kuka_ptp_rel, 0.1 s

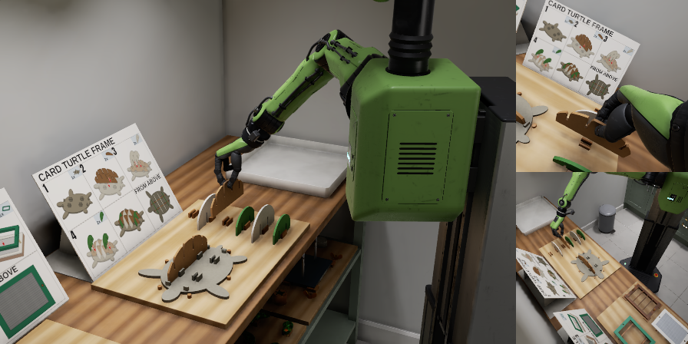R joints -53 93 71 13 119, 379 -629 142, 7 17 -98, 91 -42 0, 1, tips 15 39 124, 24 55 125, 7 54 125, -10 41 58. Torso joints 822. Base. Camera 272 973 872, 1 -92 -40, -100 -1 0

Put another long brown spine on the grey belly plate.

PTP_REL {A1 -0.04, A2 0.26, A3 0.35, A4 -0.36, A5 0.26}
GRIP(0.0)
SET_ring({ring_x 0.0, ring_y 0.8, ring_z -1.6})
